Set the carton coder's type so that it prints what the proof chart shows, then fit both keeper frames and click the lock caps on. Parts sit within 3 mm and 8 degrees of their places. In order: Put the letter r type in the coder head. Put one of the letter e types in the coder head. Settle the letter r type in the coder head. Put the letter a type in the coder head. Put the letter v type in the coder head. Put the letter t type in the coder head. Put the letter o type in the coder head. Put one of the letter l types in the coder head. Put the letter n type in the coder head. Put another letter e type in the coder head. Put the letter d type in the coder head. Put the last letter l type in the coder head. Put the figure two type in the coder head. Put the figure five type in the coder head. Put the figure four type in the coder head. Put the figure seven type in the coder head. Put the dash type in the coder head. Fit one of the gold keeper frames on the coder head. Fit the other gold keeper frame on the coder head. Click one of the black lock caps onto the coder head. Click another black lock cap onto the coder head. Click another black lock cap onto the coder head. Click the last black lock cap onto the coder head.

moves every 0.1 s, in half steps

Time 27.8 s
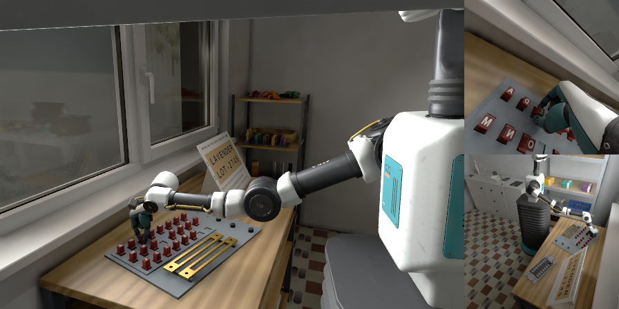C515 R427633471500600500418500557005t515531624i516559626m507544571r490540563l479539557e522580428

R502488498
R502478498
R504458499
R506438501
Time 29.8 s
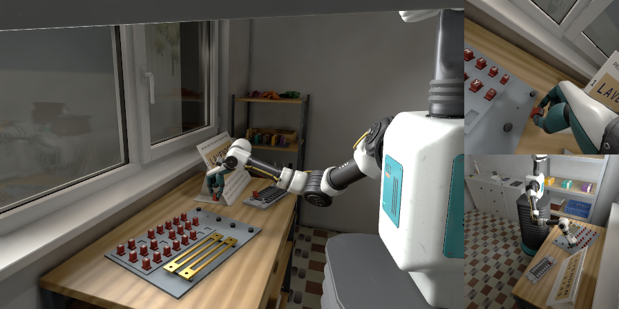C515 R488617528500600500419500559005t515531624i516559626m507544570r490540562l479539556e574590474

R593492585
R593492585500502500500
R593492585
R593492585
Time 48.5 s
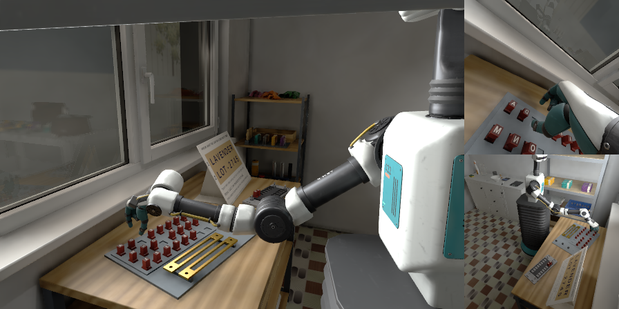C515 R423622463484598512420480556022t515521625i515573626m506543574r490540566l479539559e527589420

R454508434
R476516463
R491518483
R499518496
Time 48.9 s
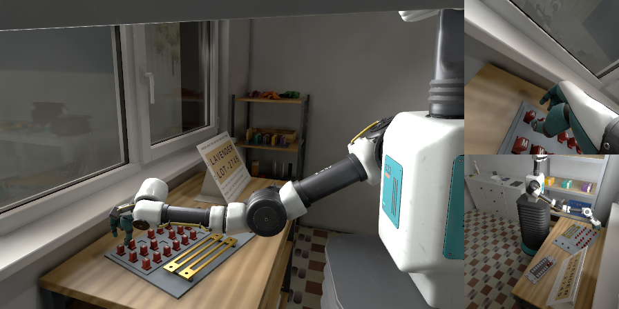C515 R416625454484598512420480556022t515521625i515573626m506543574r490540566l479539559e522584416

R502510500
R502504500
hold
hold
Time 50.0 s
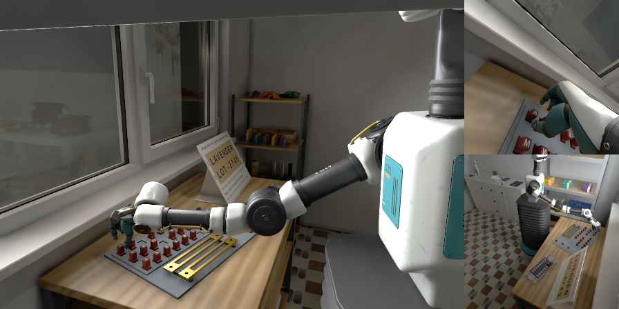C515 R416627455483598512420480556022t515521625i515573626m506543574r490540566l479539559e522583416

hold
R500514498t500506500i500494500
R499530496
R499536496i500494500
R501524496500500502500t500505500i500493500
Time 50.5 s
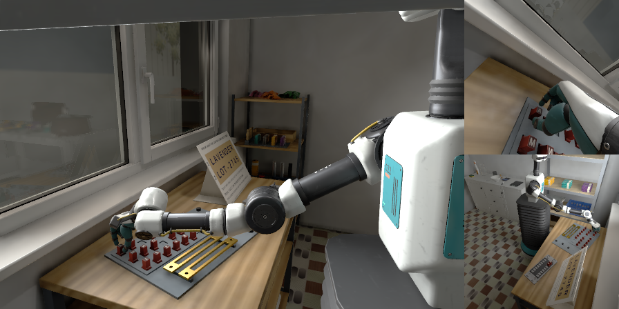C515 R416632454483598512420480556014t515526625i515568626m506543574r490540566l479539559e521582417

R502512498t500505500i500493500
Rt500505500i500493500
Rt500505500i501493500
Rt500501499i500497499
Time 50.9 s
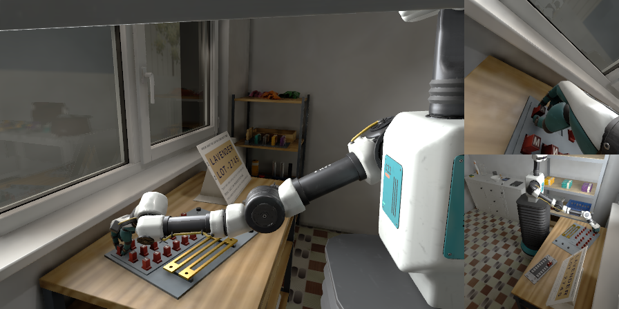C515 R416634454483598512420479556006t515531625i515561626m506543574r490540566l479539559e521582417

Rt500503499i501495498m500500499r500500499l500500499
Rm500500497r500500497l500500498
Rt501506499i501495499
Rt500506499m500500497l500500498
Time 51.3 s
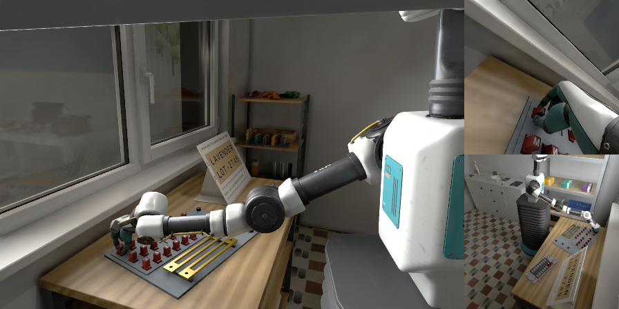C515 R416634454483598512420479556005t515531624i516559625m506544572r490540564l479539558e521582417

Rm500500498r500501498
R504490497
R504480497
R504460499
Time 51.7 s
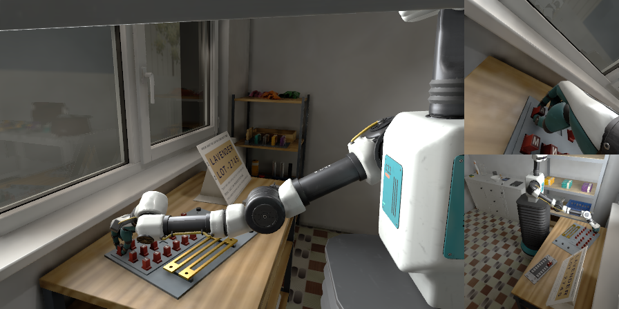C515 R416633454483598512420479556005t515531625i516559626m506544570r490541562l478539556e522582417

R504436501
R520428515
R548434539
R576458564
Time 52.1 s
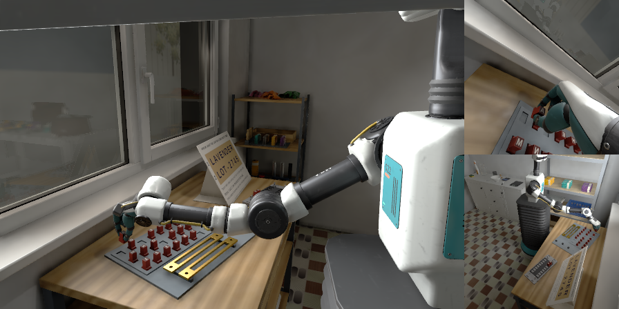C515 R419622457483598512420479556005t515532625i516559626m506544570r490541562l478539556e525587417

R588476578500498498500
R593490581500496498500
R593494583500496498500
R593496583500496498500
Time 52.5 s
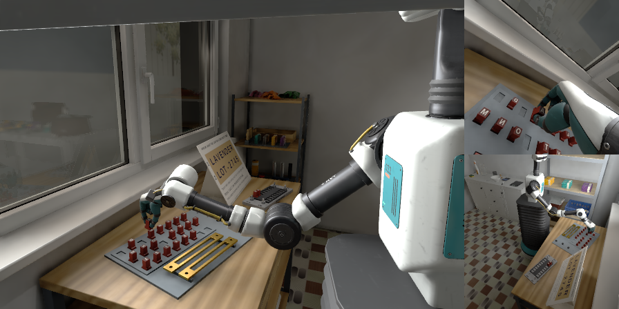C515 R436620473483598511419480555005t515532625i516559626m506544570r490541562l478539556e536599426

R591494584
R591494586500496498500
R591494586t502505499m500500499l501501499
R587494586498496498500
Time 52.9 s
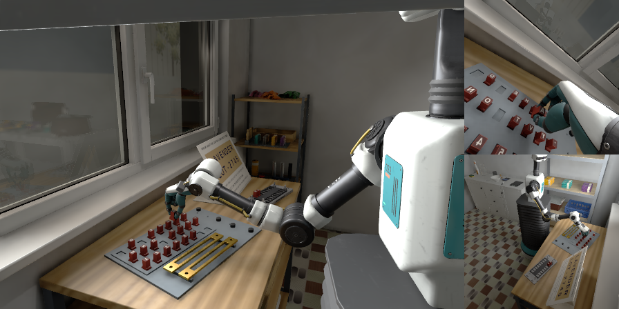C515 R453619489484598511417480553005t515532625i516559626m506544570r490541562l478540556e550604441

R586496589498496498500
R584494593
R582494593500496498500
R581494595
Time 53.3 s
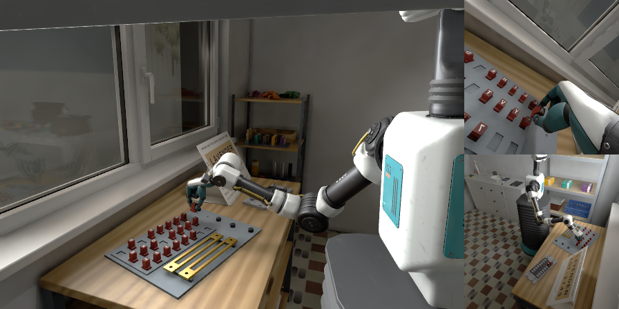C515 R469619506484598509416482551005t516532625i516559626m506544569r490541562l479540556e567602459

R579494596500496498500
R577496598
R575494600498496498500
R574494602
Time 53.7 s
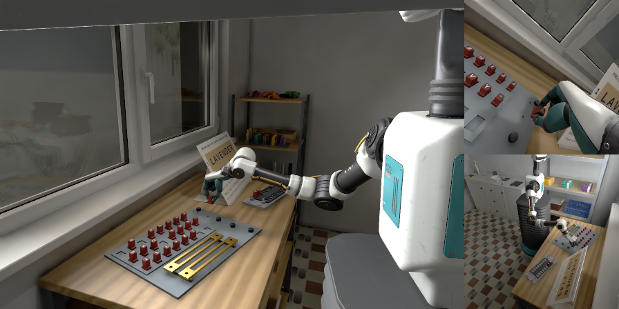C515 R483619524485599508415483549005t516532625i516559626m506544569r490541562l479540556e583592475

R572492603500496498500
R569494601
R569494601500496498500
R570494603
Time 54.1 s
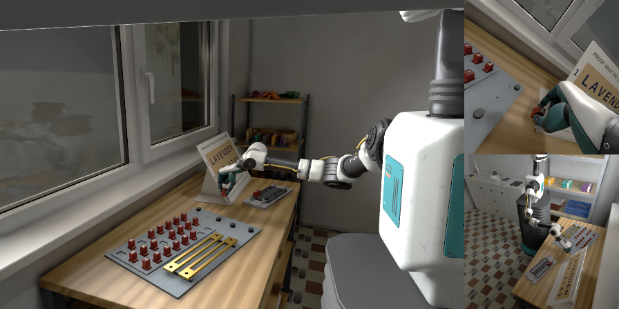C515 R496619544486599507413485547005t516532625i516559626m506544569r490541562l479540556e592578485

R567494601
R559494586
R547496570
R533496548
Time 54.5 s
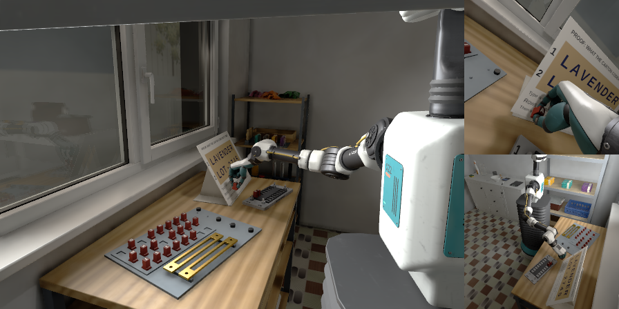C515 R507619561487599507413485547005t516532625i516559626m506544569r490541562l479540556e590572488

R523496531
R516496516t499505499
hold
hold
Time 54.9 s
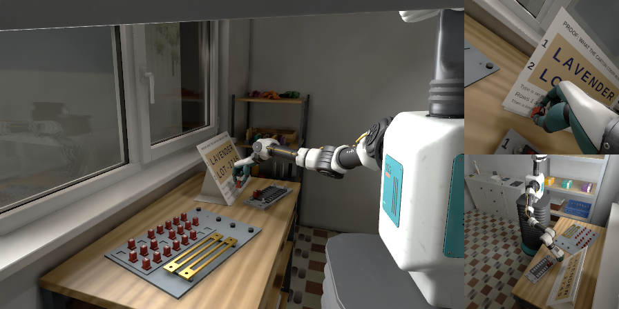C515 R511619566487599507413485547005t515532625i516559626m506544569r490541562l479540556e587571488

R501494496
hold
hold
B499494494
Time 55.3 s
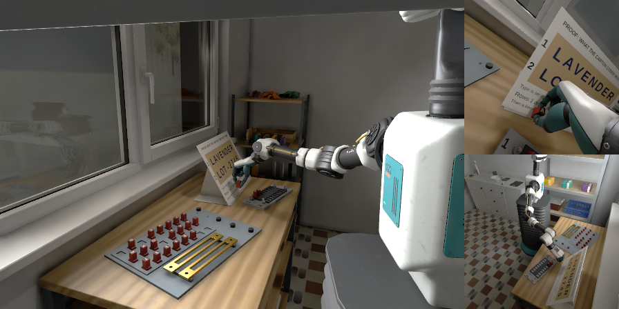C515 R511619566487599507413485547005t515532625i516559626m506544569r490541562l479540556e587571488

B496485484
B493475473
B491468466
B491466464
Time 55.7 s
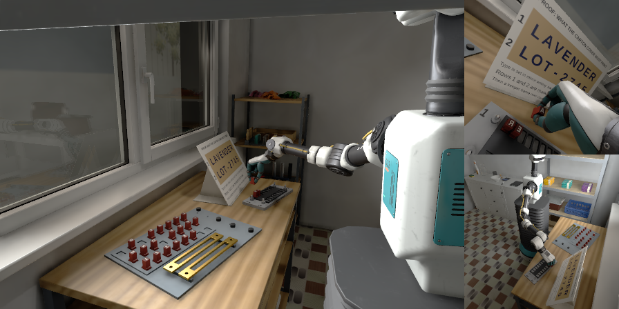C515 R532619582487599508417485553005t515532625i516559626m506544569r490541562l479540556e598571496

Rt501505499 B492469466
B494476474
B496486485
hold
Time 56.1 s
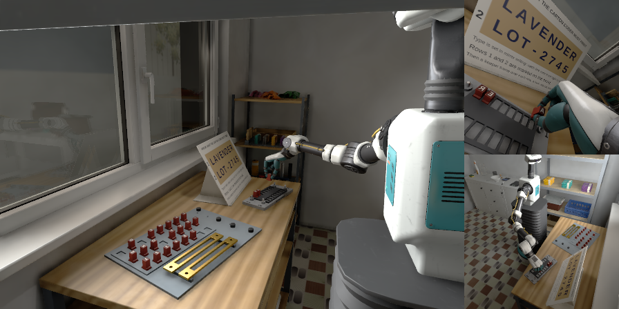C515 R550619593488599509420485558005t515532625i516559626m506544569r490541562l479540556e614571505

hold
hold
hold
hold
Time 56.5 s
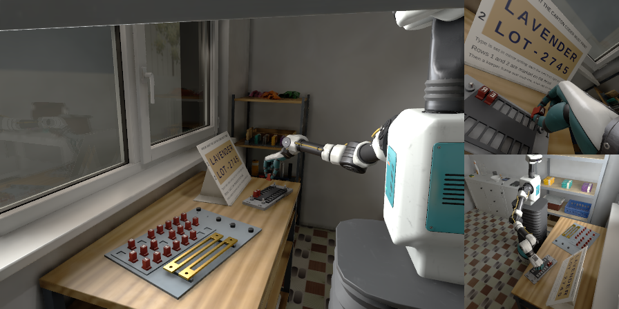C515 R549619592488599509420485558005t515532625i516559626m506544569r490541562l479540556e614571504

hold
hold
hold
R503500493
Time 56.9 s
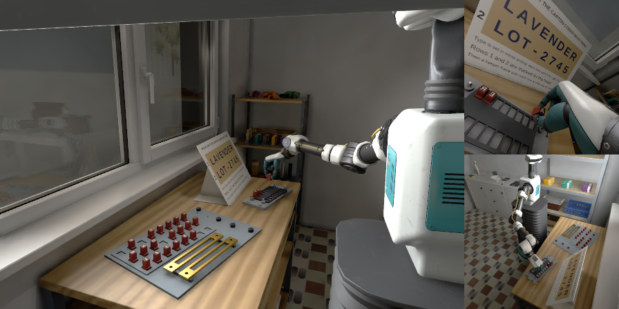C515 R549619593488599509420485558005t515532625i516559626m506544569r490541562l479540556e614571504

R505506495
R505510495
R503508495
R503506495
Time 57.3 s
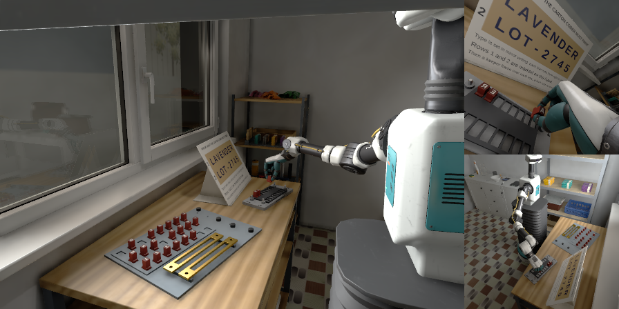C515 R549621593488599509420485558005t515532625i516559626m506544569r490541562l479540556e613572504

R503502495
hold
R501496494
hold
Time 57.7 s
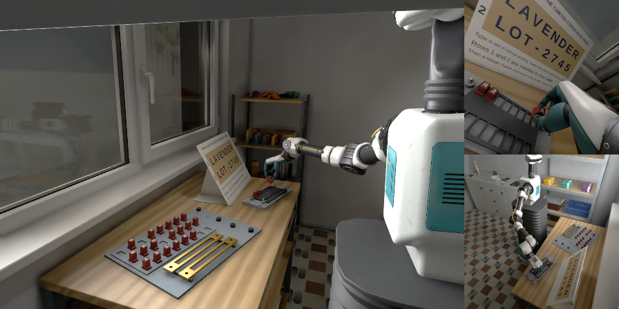C515 R549622592488599509420485558005t515532625i516559626m506544569r490541562l479540556e613572504

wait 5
R503494493
hold
hold
hold
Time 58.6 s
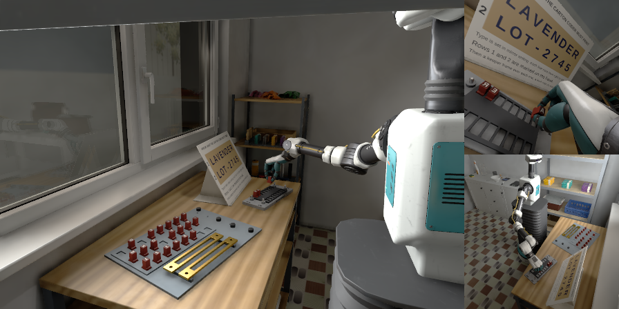C515 R550622592488599509420485558005t515532625i516559626m506544569r490541562l479540556e614572504

R501512496497502496500
R501528496497502494500
R501538496497500494500
R501530496
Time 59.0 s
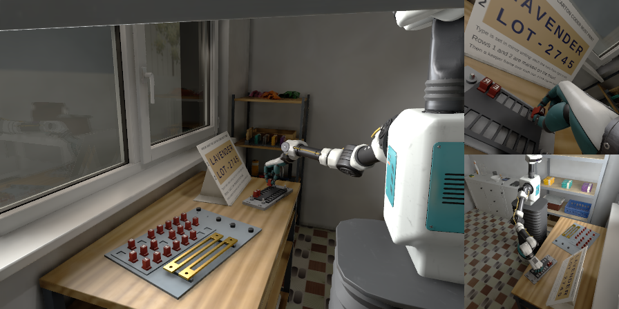C515 R550627592491599507420488559005t515532625i516559626m506544569r490541562l479540556e610574503

R501520496500500498500
R501512494
R501508496
R503506495
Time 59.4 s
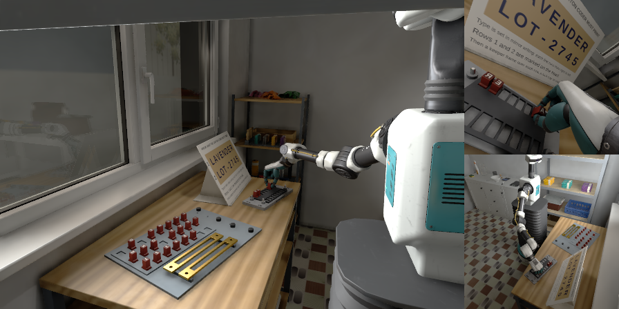C515 R550630592491599507420489559004t515532625i516559626m506544569r490541562l479540556e607576503

R501504496
R501502494
R501502494
hold
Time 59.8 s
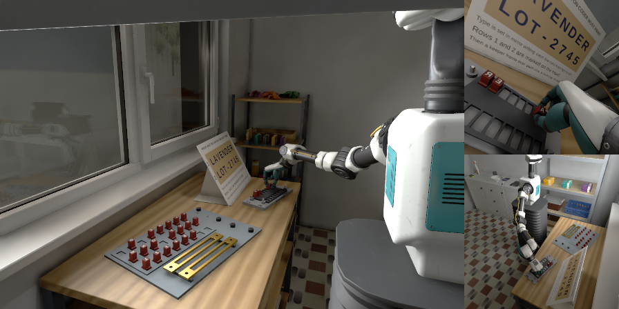C515 R550632592491599507420489559004t515532625i516560626m506544569r490541562l479540556e606576502

hold
hold
Rt501502499i500497499
R503494493t500499500i500499500
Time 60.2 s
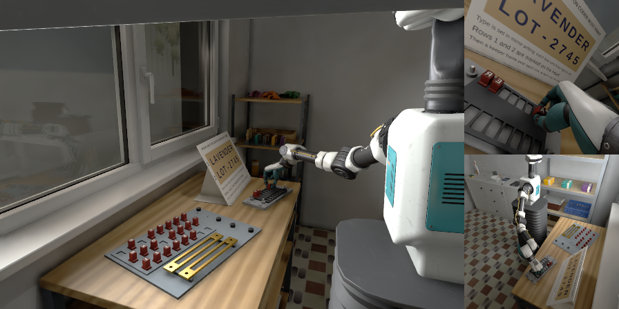C515 R550632592491599507420489559004t515532625i516560626m506544569r490541562l479540556e606576502

Rt500498500i500502500
R503490495t500496500i500504500
R501478496t500490500i500511499m500500501r500500501l500500501
R499464494t500490500i499513499m500500502r500500502l500500502
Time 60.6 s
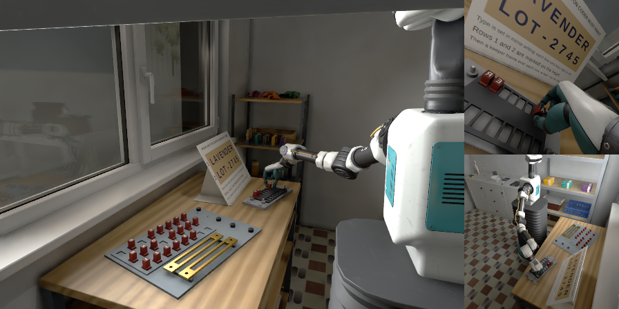C515 R550631592492599507420489559011t515528625i516564626m506544569r490541562l479540556e606576503

R489450483i499509500
R477444467t500497500m500500502r500500502l500500502
R453454440m500500503r500500502
R433474417i500499500
